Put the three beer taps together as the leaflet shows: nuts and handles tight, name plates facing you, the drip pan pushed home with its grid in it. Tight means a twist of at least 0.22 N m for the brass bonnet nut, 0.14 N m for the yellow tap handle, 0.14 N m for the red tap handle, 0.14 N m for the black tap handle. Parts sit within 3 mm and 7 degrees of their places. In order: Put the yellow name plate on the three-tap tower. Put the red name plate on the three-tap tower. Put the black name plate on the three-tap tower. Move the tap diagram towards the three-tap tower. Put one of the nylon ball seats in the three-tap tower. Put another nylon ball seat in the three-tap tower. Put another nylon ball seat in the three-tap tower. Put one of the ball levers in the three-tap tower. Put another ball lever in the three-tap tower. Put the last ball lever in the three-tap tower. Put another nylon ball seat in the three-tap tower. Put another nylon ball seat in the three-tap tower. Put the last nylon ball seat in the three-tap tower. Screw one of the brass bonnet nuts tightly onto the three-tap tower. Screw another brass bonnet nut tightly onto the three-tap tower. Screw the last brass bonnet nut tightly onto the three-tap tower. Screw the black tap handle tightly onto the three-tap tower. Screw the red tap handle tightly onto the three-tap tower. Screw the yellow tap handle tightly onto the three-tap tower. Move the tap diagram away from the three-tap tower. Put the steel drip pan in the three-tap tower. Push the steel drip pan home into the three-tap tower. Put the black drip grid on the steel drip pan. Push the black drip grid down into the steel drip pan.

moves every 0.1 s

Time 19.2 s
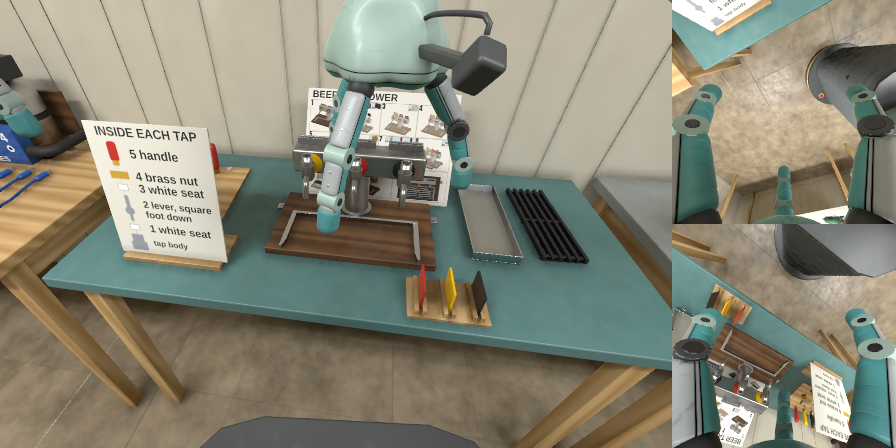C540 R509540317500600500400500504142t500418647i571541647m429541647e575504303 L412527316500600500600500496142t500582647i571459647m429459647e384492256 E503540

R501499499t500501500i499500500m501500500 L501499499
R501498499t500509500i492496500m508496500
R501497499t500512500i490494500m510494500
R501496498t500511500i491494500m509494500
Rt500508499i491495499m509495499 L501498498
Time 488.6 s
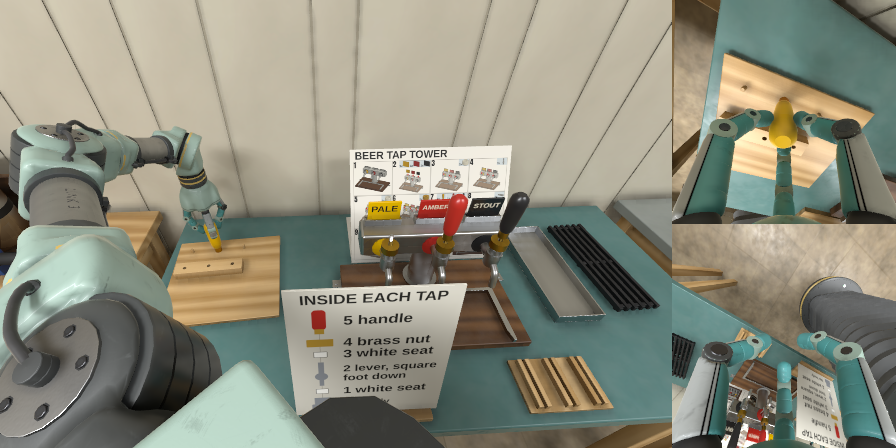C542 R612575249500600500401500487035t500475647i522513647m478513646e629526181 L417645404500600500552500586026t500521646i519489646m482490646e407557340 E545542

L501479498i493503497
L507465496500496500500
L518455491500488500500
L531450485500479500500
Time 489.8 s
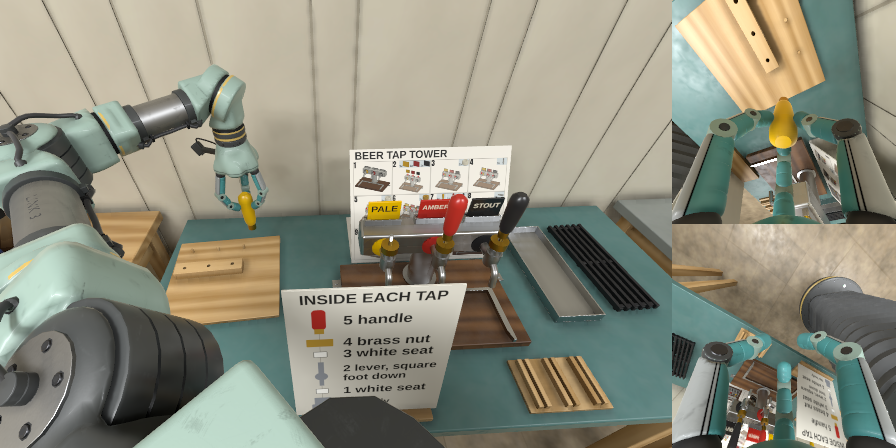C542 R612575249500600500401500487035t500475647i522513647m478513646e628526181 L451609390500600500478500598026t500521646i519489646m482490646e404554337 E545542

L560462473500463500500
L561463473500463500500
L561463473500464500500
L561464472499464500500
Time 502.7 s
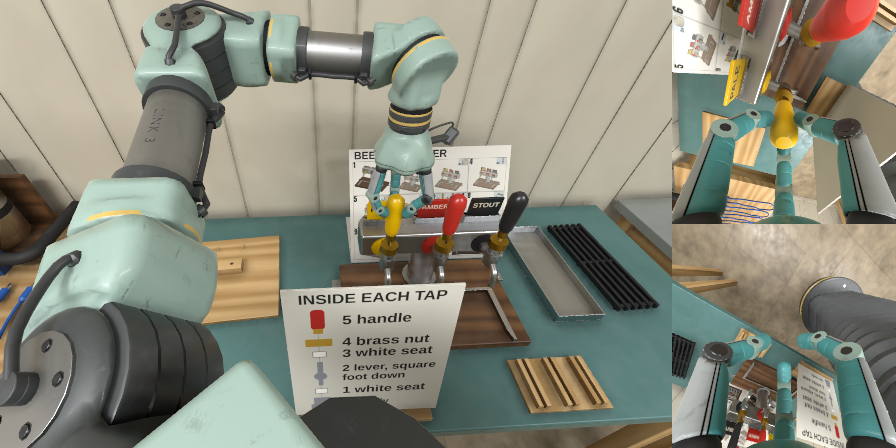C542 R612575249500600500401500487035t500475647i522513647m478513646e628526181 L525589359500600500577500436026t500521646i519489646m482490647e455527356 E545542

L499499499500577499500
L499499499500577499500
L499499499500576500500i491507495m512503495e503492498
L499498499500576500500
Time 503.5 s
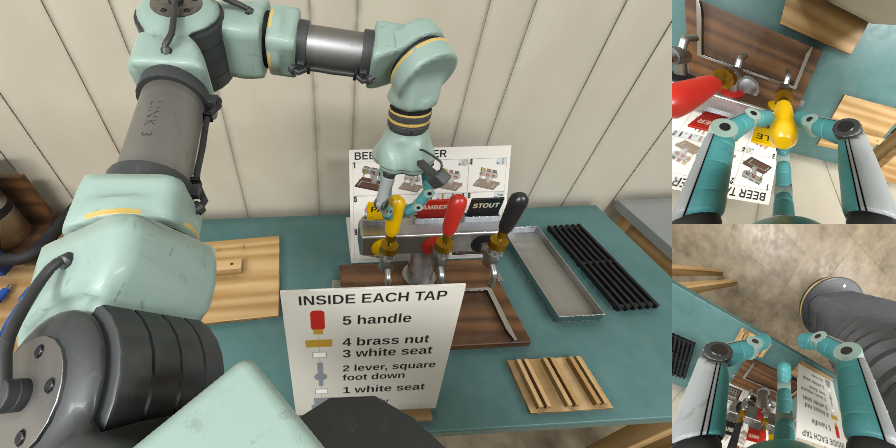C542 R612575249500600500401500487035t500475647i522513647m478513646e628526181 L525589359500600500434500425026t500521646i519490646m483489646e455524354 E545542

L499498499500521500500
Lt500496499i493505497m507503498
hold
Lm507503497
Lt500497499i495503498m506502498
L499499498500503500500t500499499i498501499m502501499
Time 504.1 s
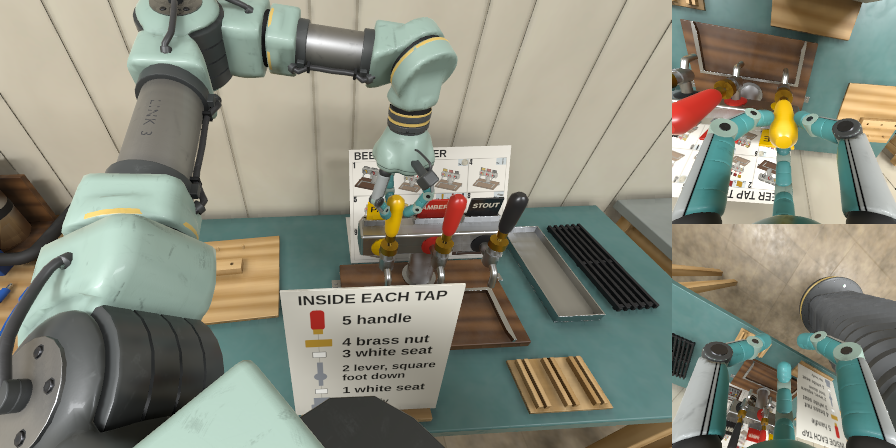C542 R612575249500600500401500487035t500475647i522513647m478513646e628526181 L525589359500600500426500433027t500522646i519490646m483489647e455523354 E545542

L499499498500502500500t500501500i501500500m499500500
L499499498500484500500t500502500i502499500m498499500
L499499499500461500500t500503500i503499500m497498500
L499499499500441500500t500503500
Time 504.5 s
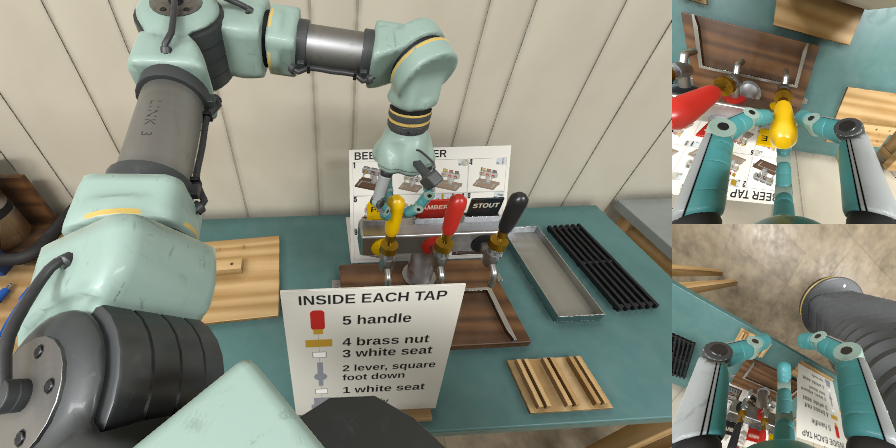C542 R612575249500600500401500487035t500475647i522513647m478513646e628526181 L525589359500600500430500429030t500523646i521489647m481488647e455524355 E545542

L499499499500432500500
L499498499500429500500i501499500m498499500e502503501
L499499499500429500500t500501500
L500498499500429500500i500499500
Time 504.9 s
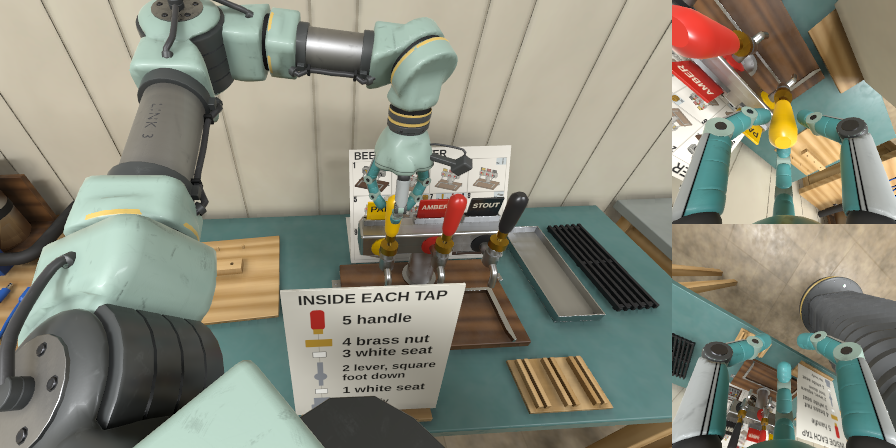C542 R612575249500600500401500487035t500475647i522513647m478513646e628526181 L525589359500600500494500400035t500526646i523488647m478487647e455525355 E545542

L500499499500428500500
L499499499500428500500
L499499499500428500500
L499498499501428500500
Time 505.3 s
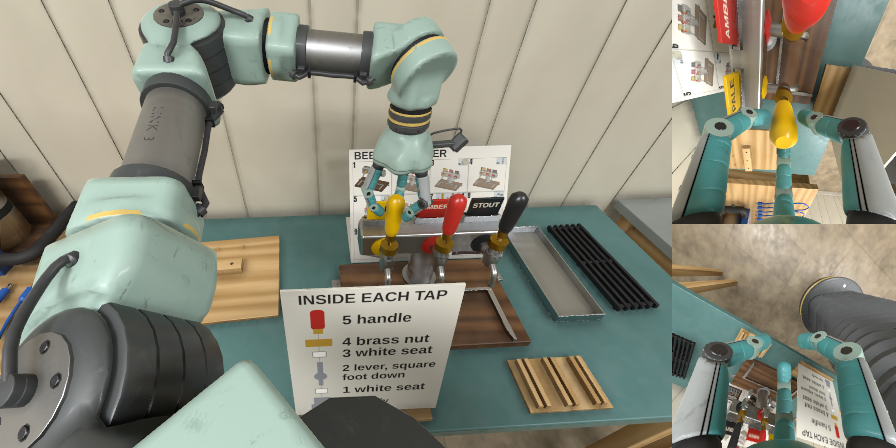C542 R612575249500600500401500487035t500475647i522513647m478513646e628526181 L525589359500600499566500425036t500526646i523487647m478486647e455527356 E545542

L499499499501428500500
L499499499500428500500
L499499499500429500500
L499499499500428500500
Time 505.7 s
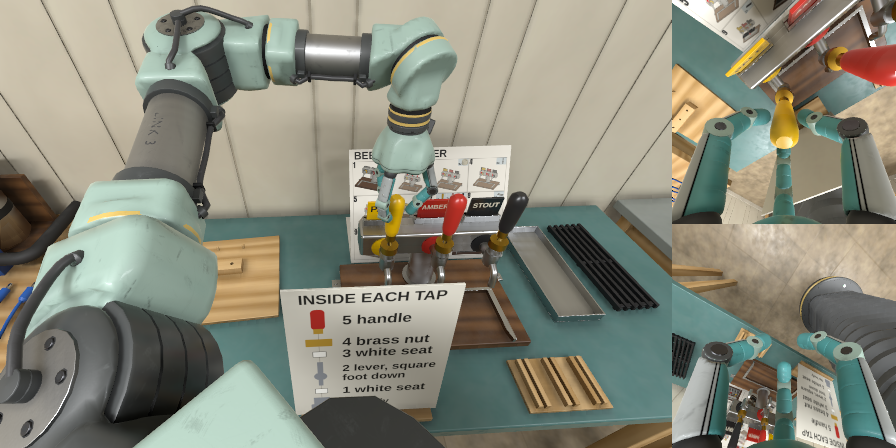C542 R612575249500600500401500487035t500475647i522513647m478513646e628526181 L525589359500600500600500502036t500526646i523487647m478486647e454529356 E545542

L499498499500428500500
L499499499500428500500e503506502
L499499499500428500500
L499499499500429500500
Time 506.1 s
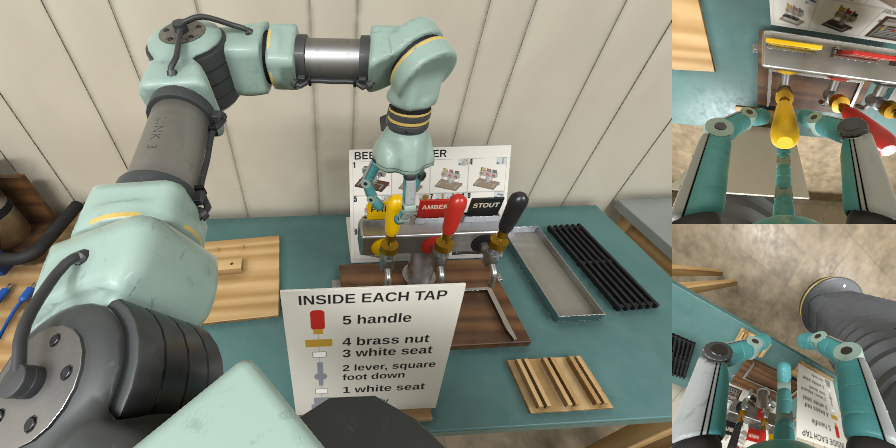C542 R612575249500600500401500487035t500475647i522513647m478513646e628526181 L525589359500600500569500572036t500526646i523487647m478486647e454531357 E545542

L500499499500428500500
L499499499500428500500
L500498499500428500500
L499499499500428500500
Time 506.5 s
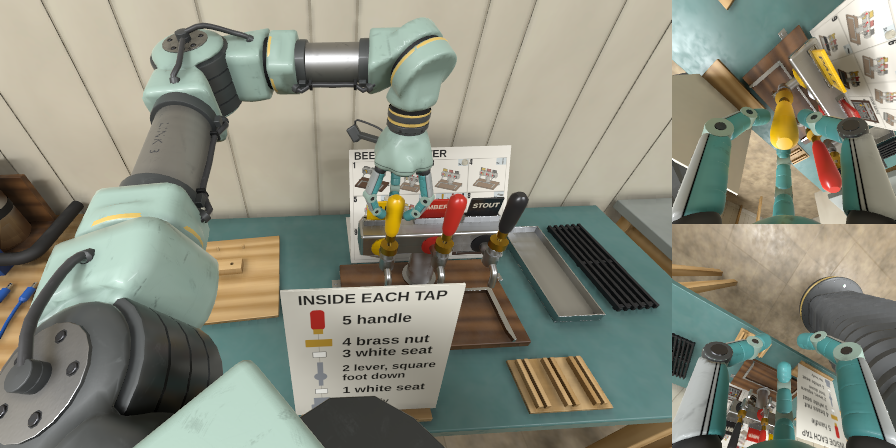C542 R612575249500600500401500487035t500475647i522513647m478513646e628526181 L525589359500600500498500600036t500526646i523487647m478486647e454534358 E545542

L500498499500429500500
L499499499500429500500
L499499499500429500500t500496500i496502500m504503499e504505501
L499499499500428500500m505504499
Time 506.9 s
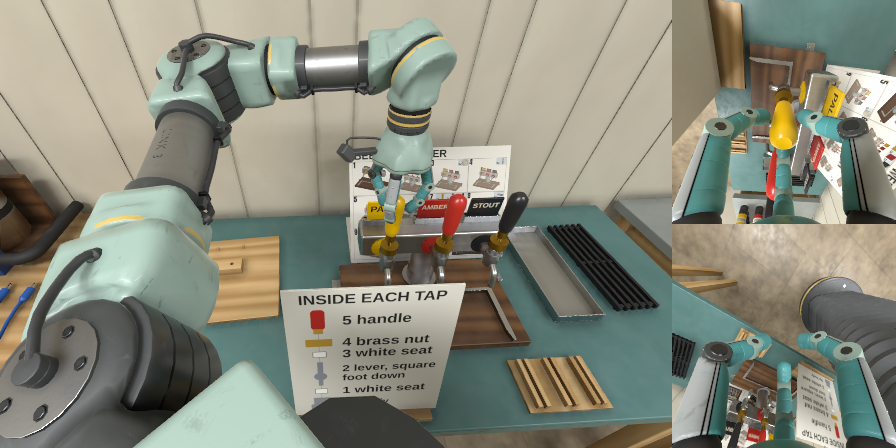C542 R612575249500600500401500487035t500475647i522513647m478513646e628526181 L525589359500600500436500577036t500526646i523487647m478486647e455537358 E545542

L499498499500428500500t500496500i496502500
L500498499500428500500t500496500i495503500m500501500
L499499499500435500500t500496500
L499499499500473500500t500499500i498501499m502501499
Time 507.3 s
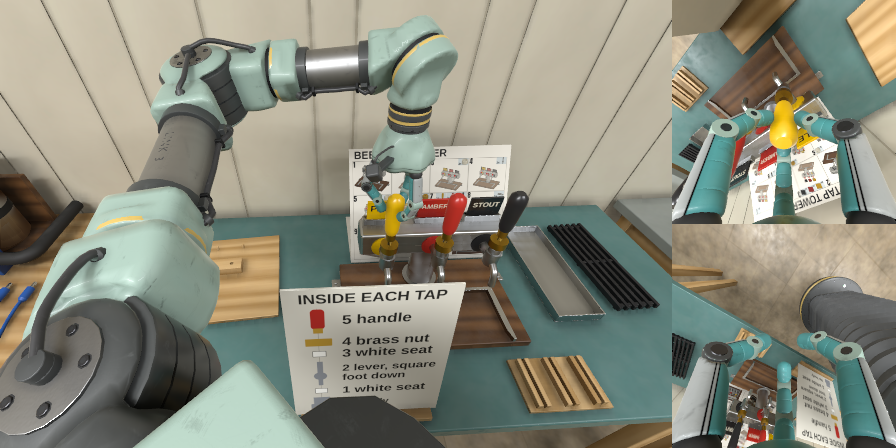C542 R612575249500600500401500487035t500475647i522513647m478513646e628525181 L525589359500600500400500501028t500521647i519490647m480488647e455539359 E545542

L499499499500516500500t500497498i494502497m508504497
L499499499500552500500t500495498i491503496m510505496
L500499499500569500500
L500499499500574500500t500496498
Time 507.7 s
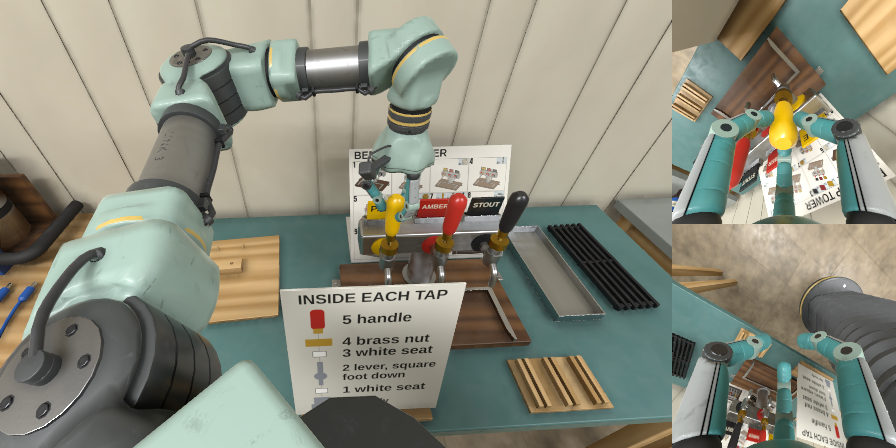C542 R612575249500600500401500487035t500475647i522513647m478513646e628525181 L525589359500600500402500521026t500521646i518489647m481490646e455538358 E545542

L499499499500576500500t500495498i491505496m510504496
L499499499500576500500t500494497i490505495
L499498499500576500500t500493497i489506495m512504495
L499498499500576500500
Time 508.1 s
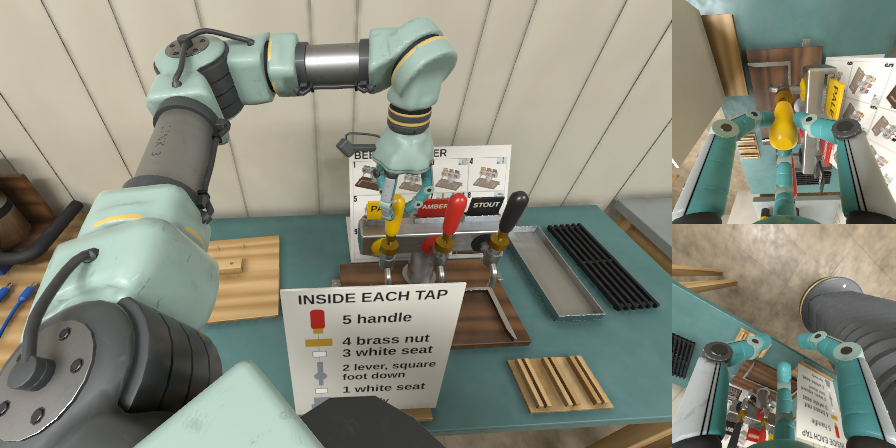C542 R612575249500600500401500487035t500475647i522513647m478513646e628525181 L525589359500600500458500591026t500520646i518490646m481490646e455535358 E545542

L499498499500576500500
L499498498500577500500
L499498498500577500500
L499498498500577500500
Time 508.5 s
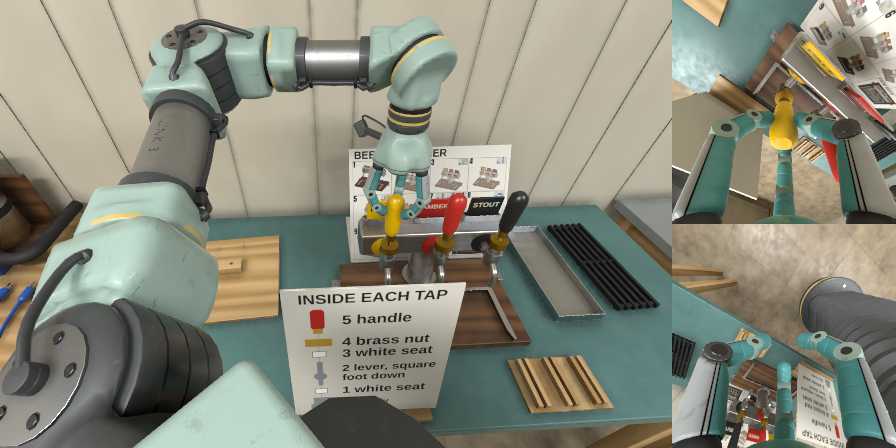C542 R612575249500600500401500487035t500475647i522513647m478513646e628525181 L525589359500600500539500592026t500521646i518490646m481490646e455532357 E545542

L499498498500576500500
L499498498500576500500e503490498
L499498498500576500500i490505495m513503495
L499498499500576500500
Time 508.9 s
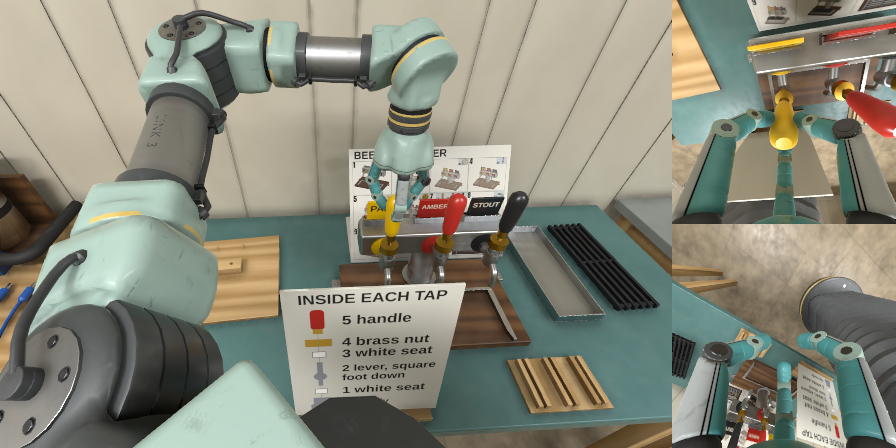C542 R612575249500600500401500487035t500475647i522513647m478513646e628525181 L525589359500600500594500534026t500521646i518490646m481490646e455530356 E545542

L499499499500576500500
L498498499500576500500
L498498499500577500500
L498498499500577500500
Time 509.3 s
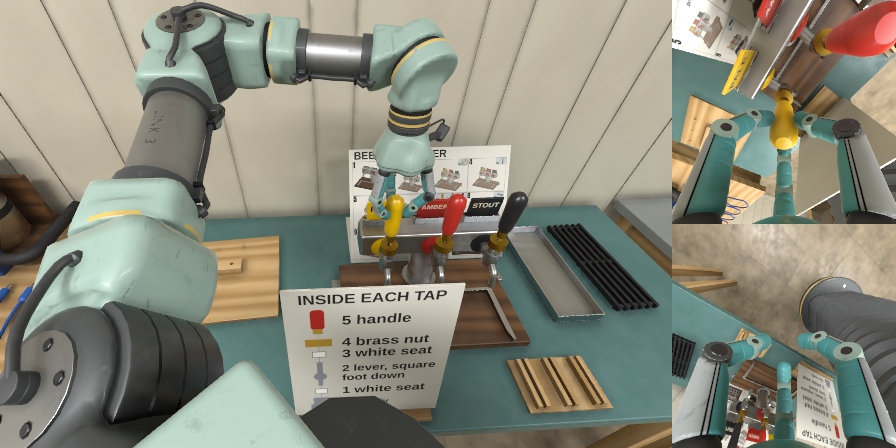C542 R612575249500600500401500487035t500475647i522513647m478513646e628526181 L525589359500600500593500463026t500521646i519490646m482490646e455528356 E545542

L499499499500577500500
L499498499500576500500
L499498499500576500500
L499498500500576500500e503491497
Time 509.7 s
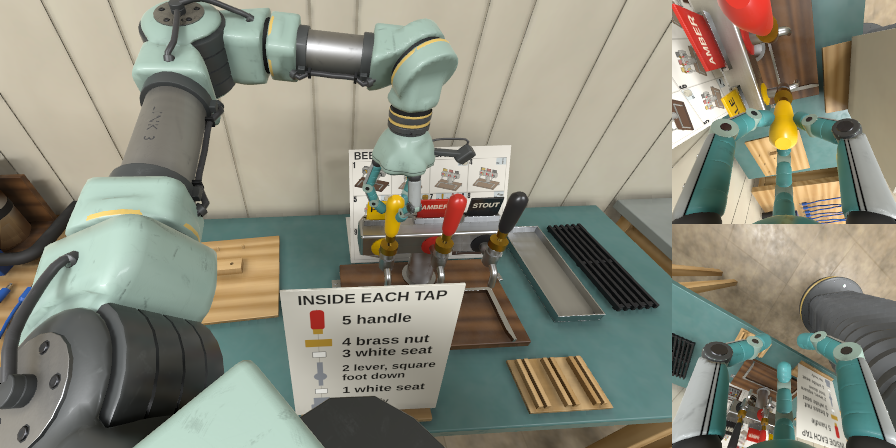C542 R612575249500600500401500487035t500475647i522513647m478513646e628526181 L525589359500600500525500403026t500521646i519490647m482489646e455526355 E545542

L499498500500576500500i488504495m511503496
L499498500500576500500
L499498499500573500500
L499499499500554500500
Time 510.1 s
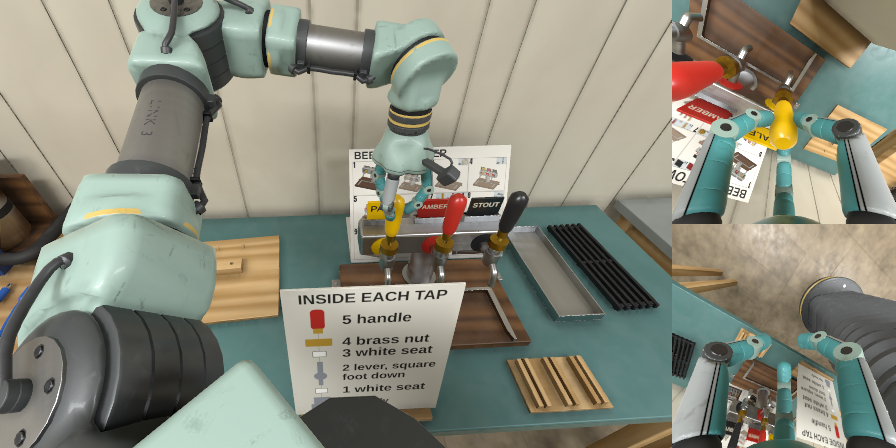C542 R612575249500600500401500487035t500475647i522513647m478513646e628526181 L525589359500600500455500411026t500521646i519490647m482489646e455523355 E545542

hold
Lt500495498i490504495m510503496
Lt500497499i491504496m509502497
hold
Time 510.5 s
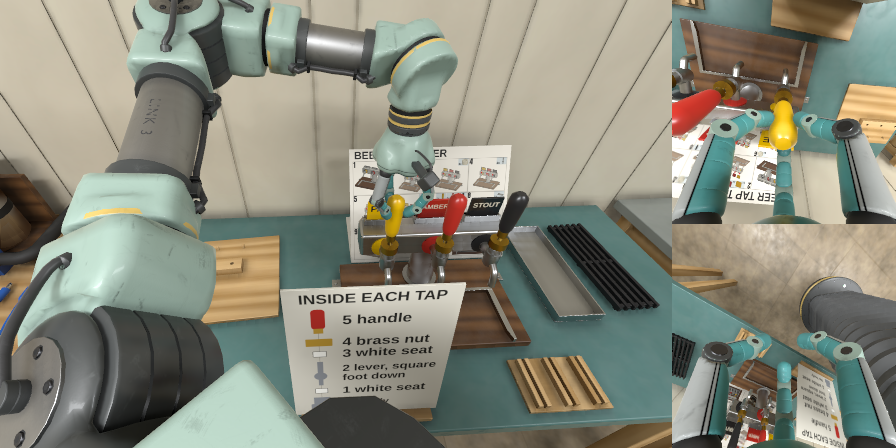C542 R612575249500600500401500487035t500475647i522513647m478513646e628526181 L525589359500600500426500433026t500520646i519489646m481489646e455523354 E545542

hold
L499498500500503500500t500498499i495502498m505501498
L499498500500502500500t500499500i499500500m501500500
L499498500500484500500t500501500i501499500m499499500
L499499499500461500500t500503500i502499500m498498500
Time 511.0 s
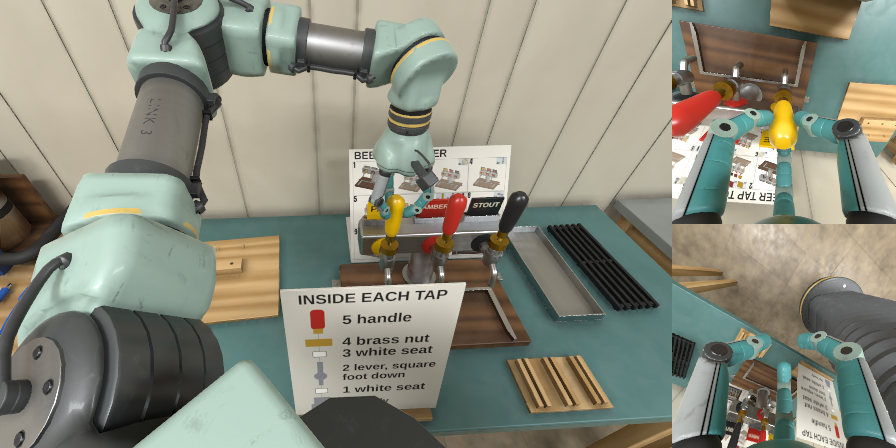C542 R612575249500600500401500487035t500475647i522513647m478513646e628526181 L525589359500600500425500434028t500521646i520489647m481489647e455523354 E545542

L500499499500442500500t500503500i502498500m497498500
L499499499500433500500
L499499499500429499500t500502500i502499500
L499499499500428499500
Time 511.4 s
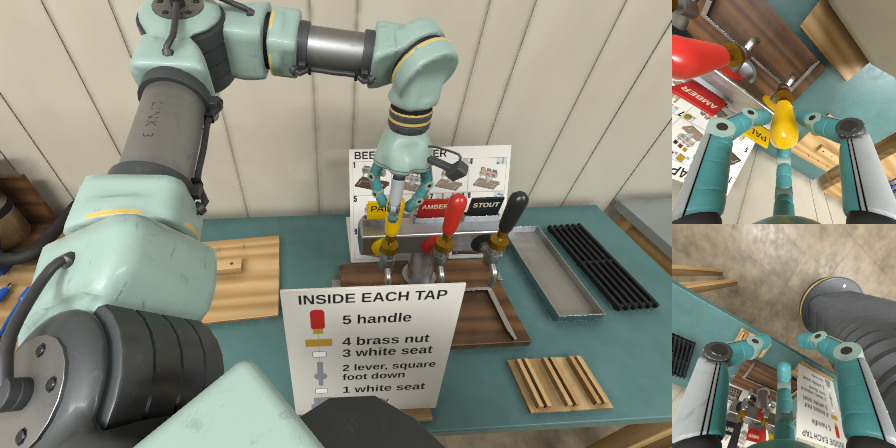C542 R612575249500600500401500487035t500475647i522513647m478513646e628526181 L525589359499600500474500403034t500524646i522487647m478487647e455524355 E545542

L499499499500428500500m499500500
L499499499500428500500t500501500e503504502
L499498499500428500500
L499498499500428500500
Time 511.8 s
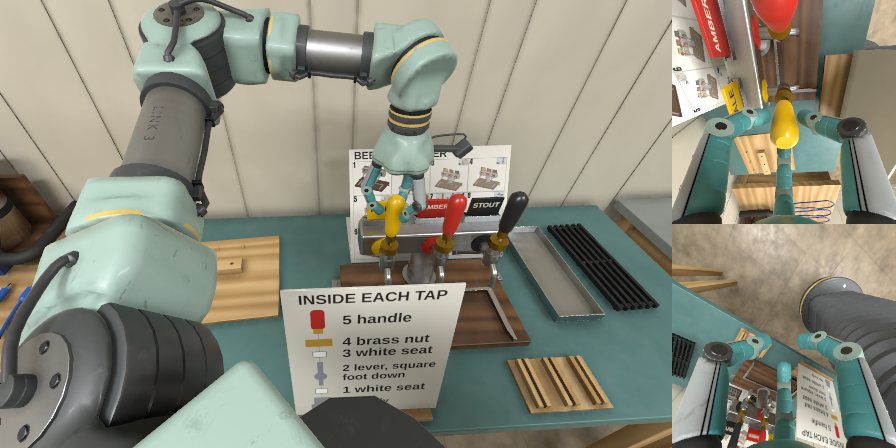C542 R612575249500600500401500487035t500475647i522513647m478513646e628526181 L525589359500600500558500419036t500526646i523487647m477487647e455526356 E545542

L499499499500429500500
L499499499500429500500
L500499499500428500500
L499499499500428500500
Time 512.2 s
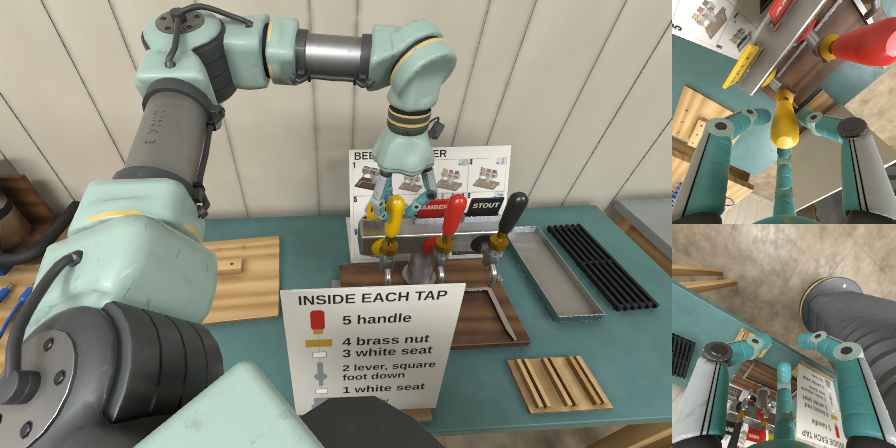C542 R612575249500600500401500487035t500475647i522513647m478513646e628526181 L525589359500600500596500473036t500526646i523487647m477487647e455529356 E545542

L499499499500428500500
L499499499500428500500
L499499499500428500500e504506502
L499499499500428500500
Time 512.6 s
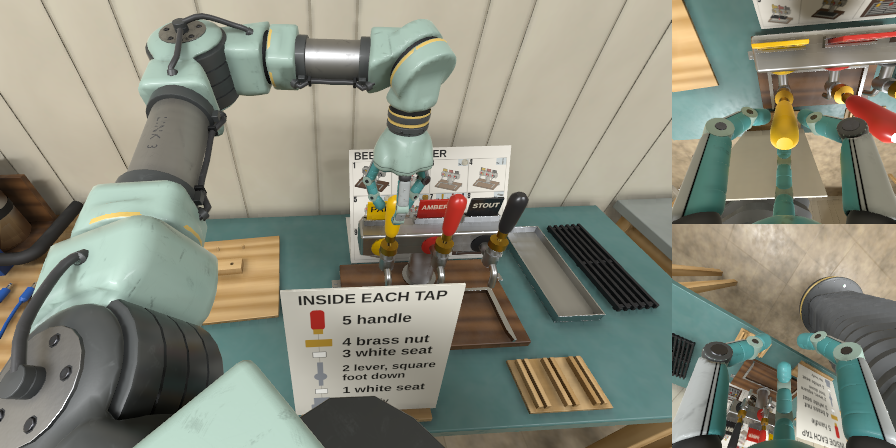C542 R612575249500600500401500487035t500475647i522513647m478513646e628526181 L525590359500600500582500557036t500526646i523487647m477487647e454531357 E545542

L499499499500428501500
L500499499500429500500
L500498499500429500500
L500498499500428500500
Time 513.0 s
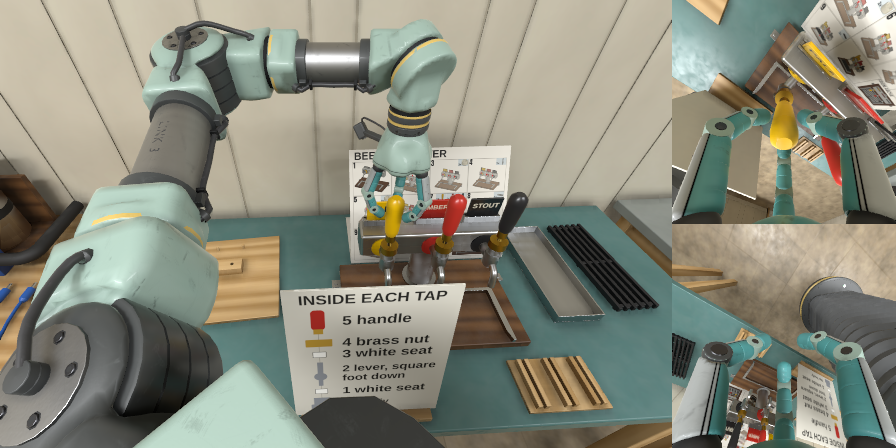C542 R612575249500600500401500487035t500475647i522513647m478513646e628526181 L525590359500600500518500598036t500526646i523487647m477487647e455534357 E545542

L499499499500428500500
L499499499500428500500
L499499499500428500500
L499499499500428500500t500496500i496502500m504502500e503505501
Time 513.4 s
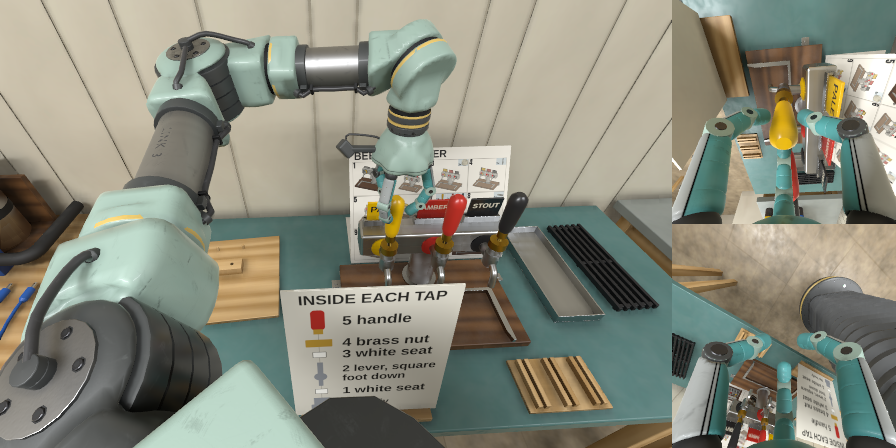C542 R612575249500600500401500487035t500475647i522513647m478513646e628526181 L525590360500600500444500583036t500526646i523487647m477487647e455537358 E545542

L499499499500428500500i495502500m505503500
L499498499500429500500t500496500i495502500
L500498498500429500500t500496500i495503500m505503500
L499499499500436500500t500496500i499500499m501500499
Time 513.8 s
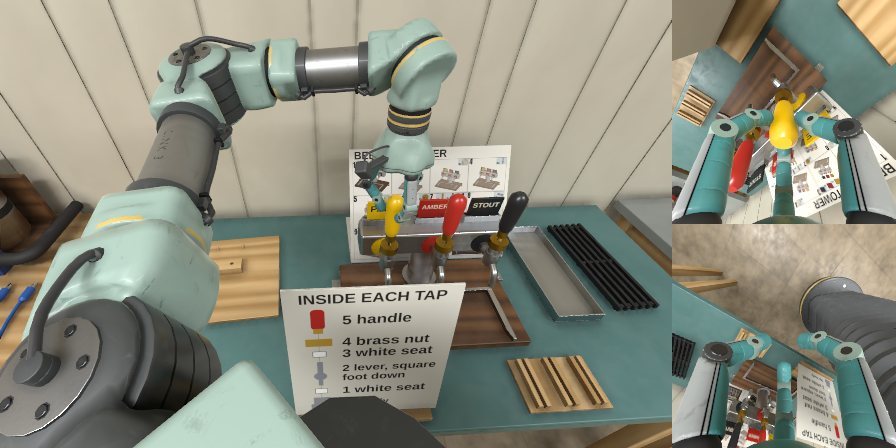C542 R612575249500600500401500487035t500475647i522513647m478513646e628526181 L525589359500600500402500519028t500522647i519489647m481489647e455538358 E545542

L499499499500473500500t500499499i496502498m504502498
L499499499500516500500t500496498i492503496m508506496
L499499499500551500500t500493496i487506494m512509494
L500499499500568500500
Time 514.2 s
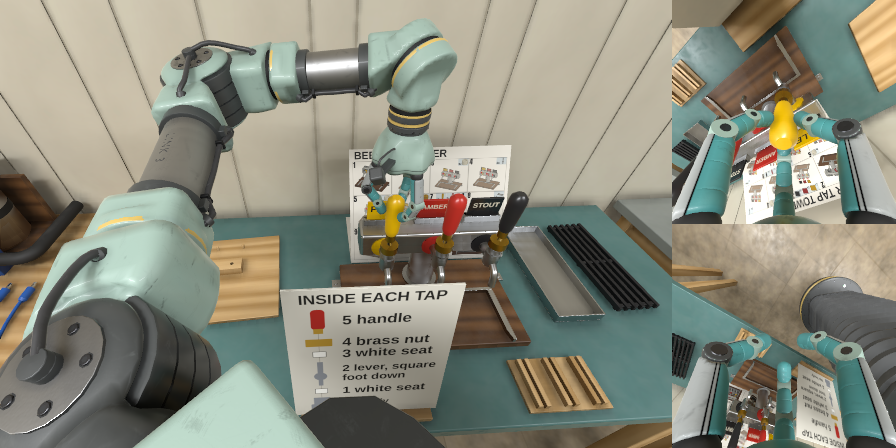C542 R612575249500600500401500487035t500475647i522513647m478513646e628526181 L525589359500600500401500512026t500521646i518489646m481490647e455539359 E545542

L499498499500574500500m512506495
L499498499500576500500i490507496m512505495
L499498499500576500500
L499498499500577500500
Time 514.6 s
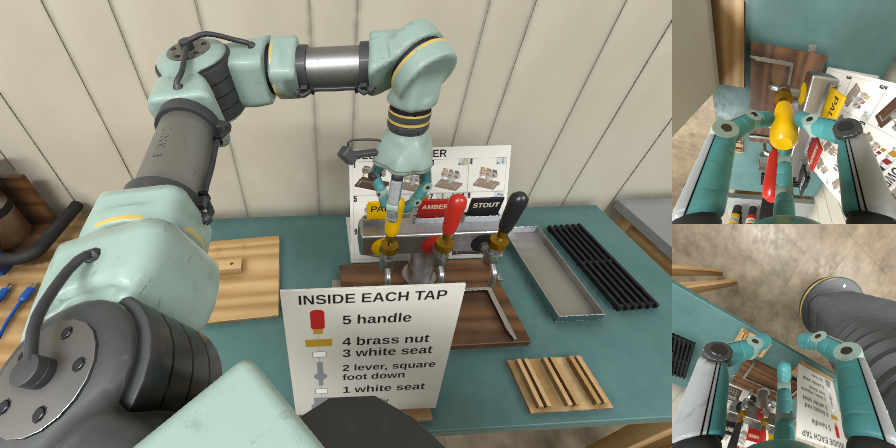C542 R612575249500600500401500487035t500475647i522513647m478513646e628526181 L525589359500600500440500580026t500521646i518489647m481490647e455536358 E545542

L499498499500576500500
L499498499500577500500
L499498499500576500500
L499498499500576500500
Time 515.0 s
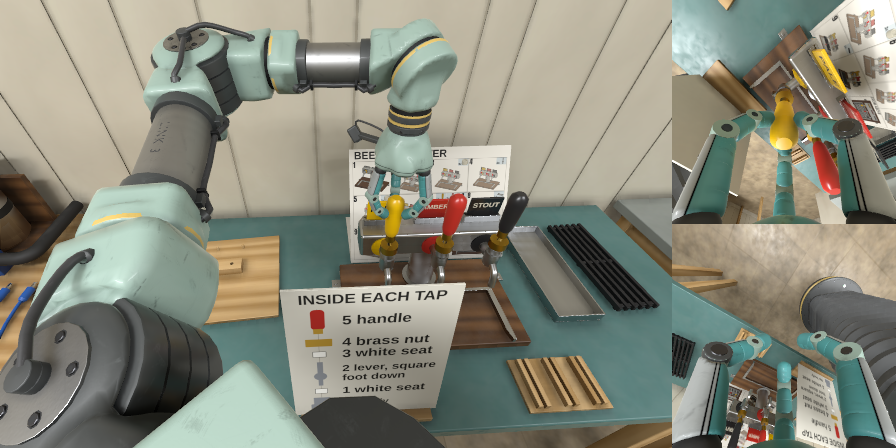C542 R612575249500600500401500487035t500475647i522513647m478513646e628526181 L525589359500600500519500598026t500521646i518490647m481490647e455533357 E545542

L499499499500576500500
L499498499500576499500
L499498499500577499500e502488497
L499498499500577499500
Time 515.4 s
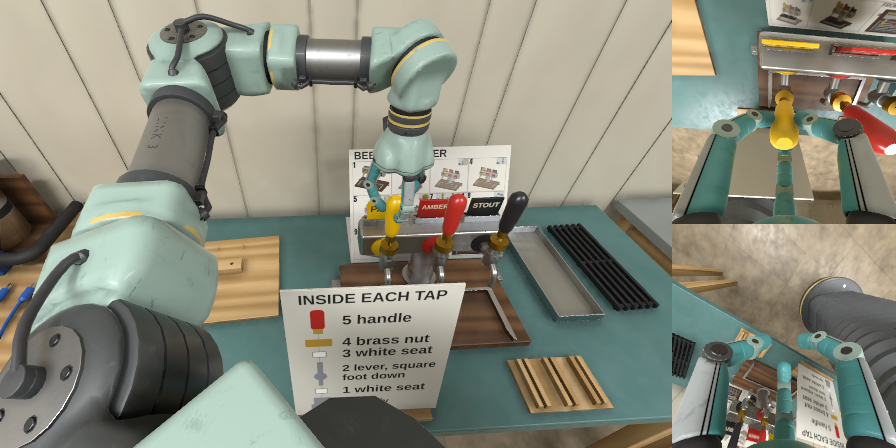C542 R612575249500600500401500487035t500475647i522513647m478513646e628526181 L525590359500600500579500561026t500521646i518490647m481490647e455531357 E545542

L499498499500577500500m513504495
L499499499500576500500
L499499499500576500500
L499499499500576500500
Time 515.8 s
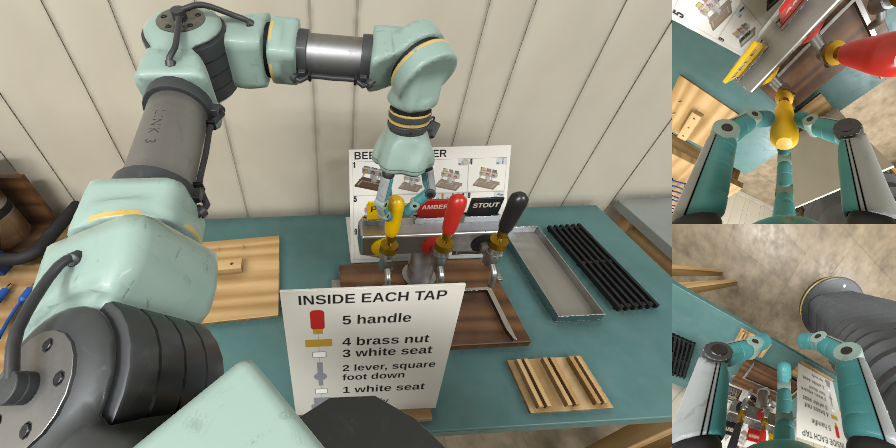C542 R612575249500600500401500487035t500475647i522513647m478513646e628526181 L525590359500600500596500473026t500521646i518490647m482490647e455528356 E545542

L499498499500576499500
L499498499500576499500
L499499499500577500500
L499499499500577500500
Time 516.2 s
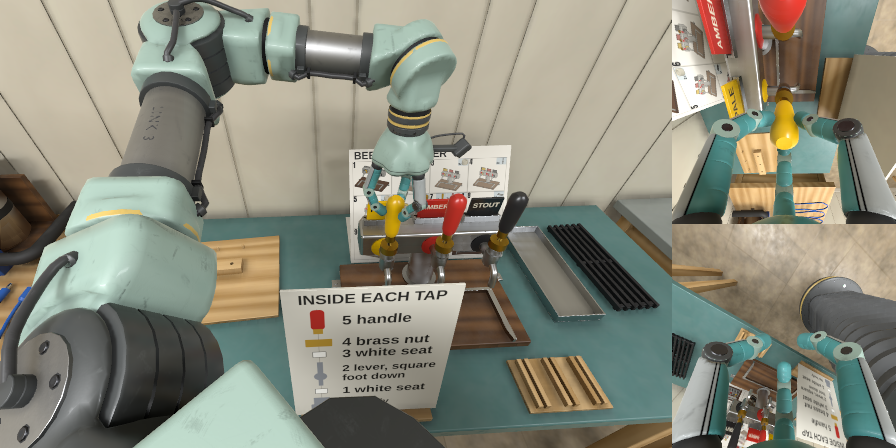C542 R612575249500600500401500487035t500475647i522513647m478513646e628526181 L525590359500600500545500411026t500521646i518490647m482490647e455526355 E545542

L499499499500577500500
L499498499500576500500
L499498499500576500500
L499499499500572500500
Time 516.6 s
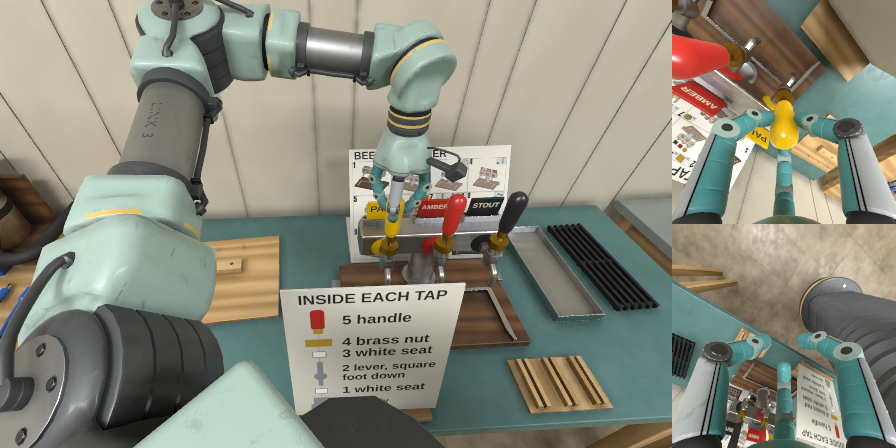C542 R612575249500600500401500487035t500475647i522513647m478513646e628526181 L525590359500600500464500407026t500521646i518490647m482490647e455524355 E545542

L499499499500553500500
L499498499500531500500
hold
hold
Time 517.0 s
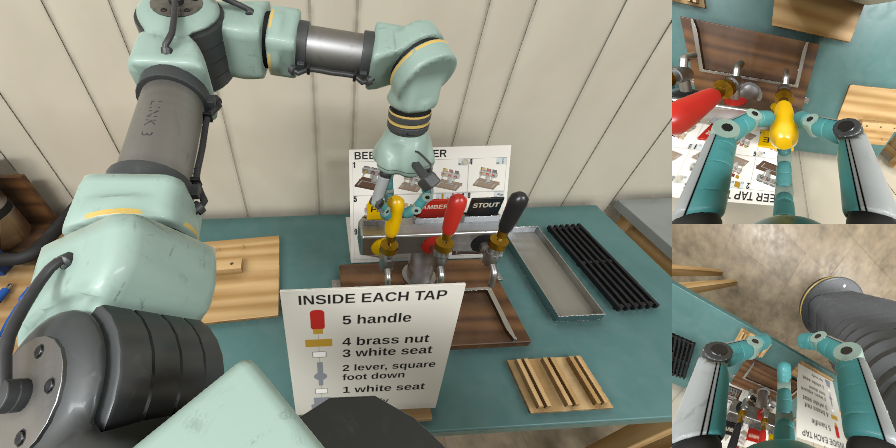C542 R612575249500600500401500487035t500475647i522513647m478513646e628526181 L525590359500600500426500432026t500521646i518490647m482490647e455524355 E545542

hold
hold
L499499499500503500500t500496499i495503498m506502498
L499499499500502500500t500499500i499500500m501500500
L499499499500484500500t500502500i501499500m499499500
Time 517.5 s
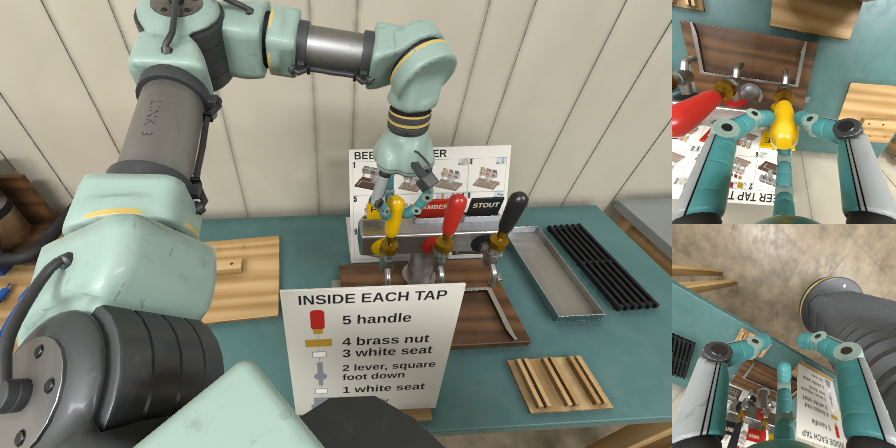C542 R612575249500600500401500487035t500475647i522513647m478513646e628526181 L525590359500600500425500434026t500522646i519490647m482490647e455523355 E545542

L499499499500461500500t500503500i502499500m498499500e503499500
L499499499500441500500t500504500i503498500m497498500
L499499499500432500500t500502500
L499498499500429500500i503498500m497498500
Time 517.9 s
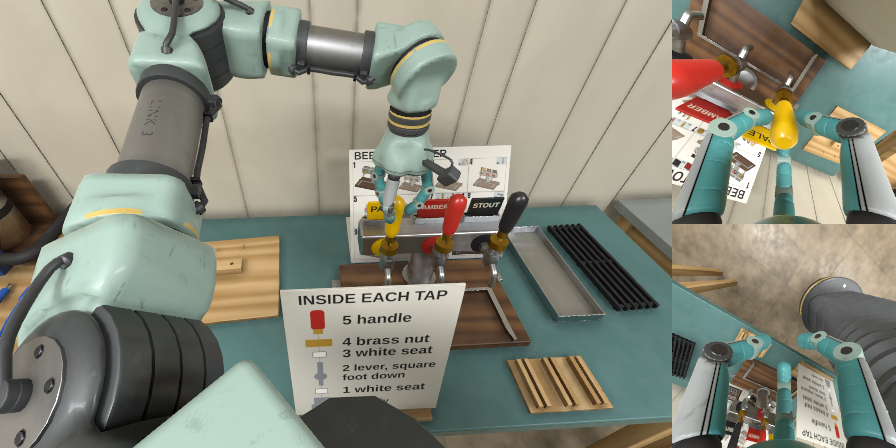C542 R612575249500600500401500487035t500475647i522513647m478513646e628526181 L525590359500600500465500406034t500526646i522488647m479488647e455524355 E545542

L499499499500429500500
L500498499500429500500t500501500i501499499
L499499499500428500500
L499499499500428500500
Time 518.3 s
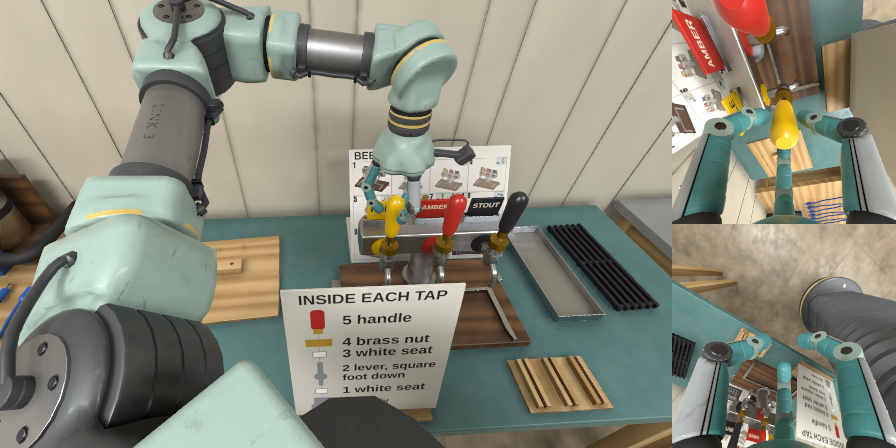C542 R612575249500600500401500487035t500475647i522513647m478513646e628526181 L525590359500600500532500405037t500526646i523487647m477487647e455526355 E545542

L499499499500428500500
L499499499500428500500
L499499499501428500500
L499498499501428500500
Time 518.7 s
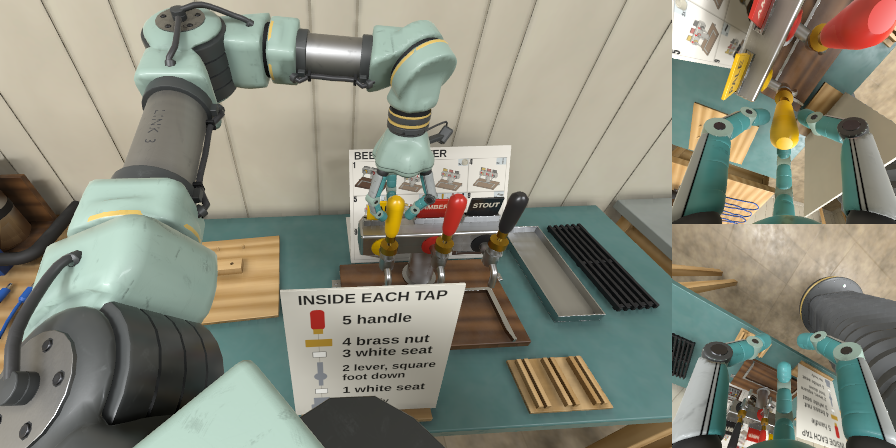C542 R612575249500600500401500487035t500475647i522513647m478513646e628526181 L525590359500600500593500464037t500526646i523487646m477486647e455528356 E545542

L499498499500429500500
L500499499500429500500
L499499499500428500500
L500499499500428500500e503506502
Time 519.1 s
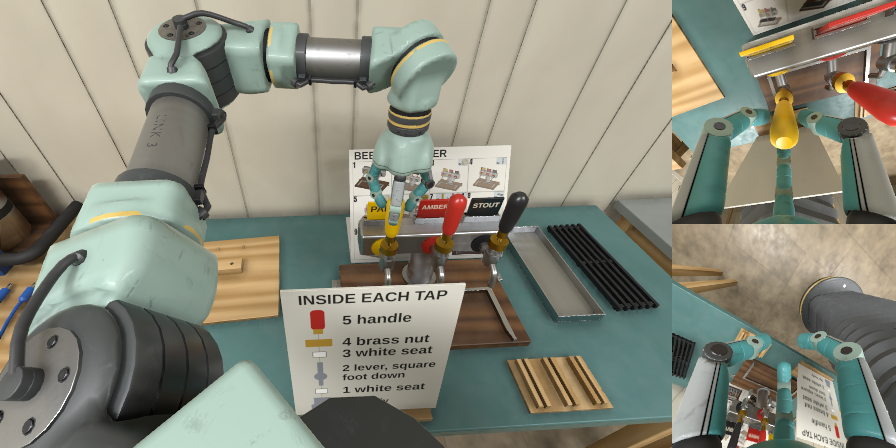C542 R612575249500600500401500487035t500475647i522513647m478513646e628526181 L525590359500600500592500540037t500526646i523487646m477486647e455531357 E545542

L499499499500428500500
L499499499500428500500
L499499499500428500500
L499499499500428500500
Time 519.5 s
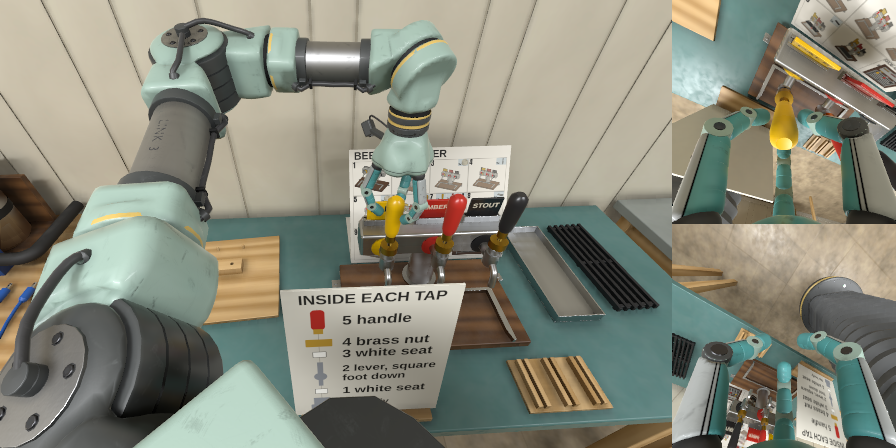C542 R612575249500600500401500487035t500475647i522513647m478513646e628526181 L525590359500600500537500593037t500526646i523487646m477486647e455533357 E545542

L499498499500428500500
L499499499500429500500
L500498499500429500500
L500499499500429500500e504507502
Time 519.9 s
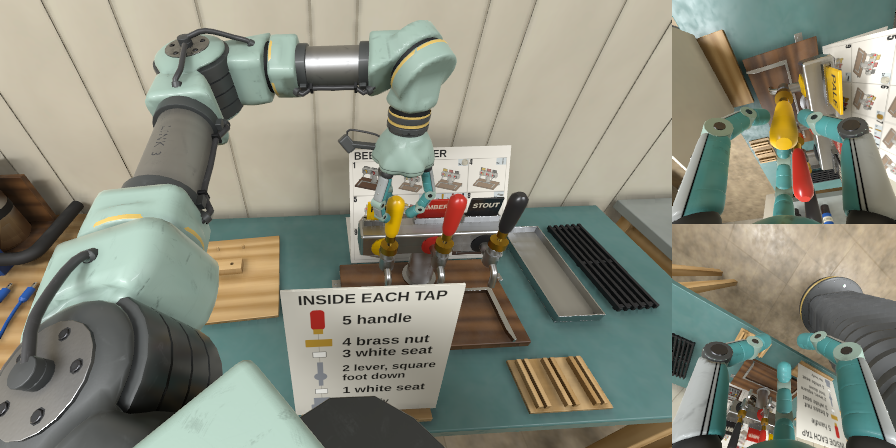C542 R612575249500600500401500487035t500475647i522513647m478513646e628526181 L525590359500600500461500592037t500526646i523487646m477486647e455536358 E545542

L500499499500428500500t500497500i497502500m505503499
L499499499500428500500t500496500i496502500
L499499499500428500500t500496500i496502500m505503499
L499499499500428500500t500496500i496502500m504503500
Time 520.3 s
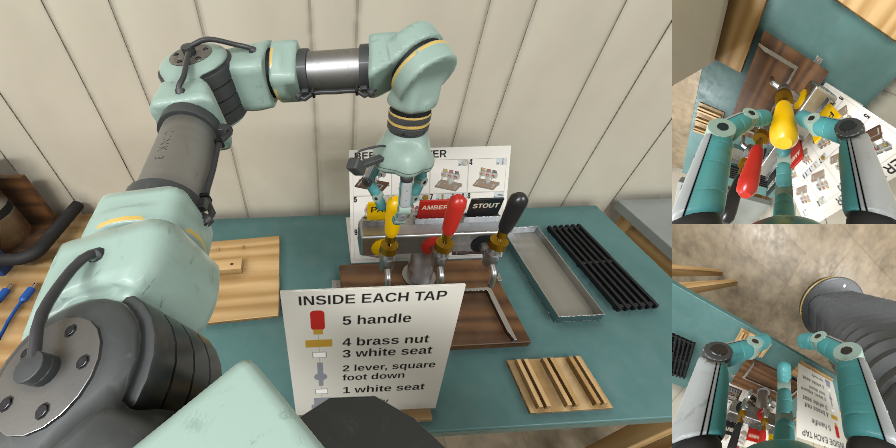C542 R612575249500600500401500487035t500475647i522513647m478513646e628526181 L525590359500600500407500538030t500523646i520488646m481489647e455538358 E545542

L499499499500435500500t500496500i496502500m500501500
L499499499500473500500t500499500i499501500m501501500
L499499499500517500500t500495498i492504496m508505496
L499499499500552500500t500489495i485508492m516509492
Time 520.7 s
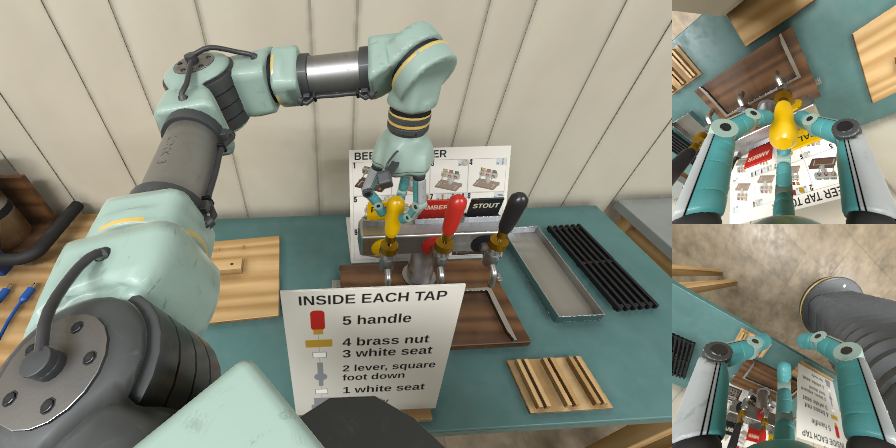C542 R612575249500600500401500487035t500475647i522513647m478513646e628526181 L525590359500600500400500492028t500522647i520489647m481489647e455540359 E545542

L500498499500569500500t500488494i483509491m517509491
L499498499500574500500m517508491
L499498499500576500500t500488494i483510491m519509490
L499498499500577500500t500487494i482511490e501486497
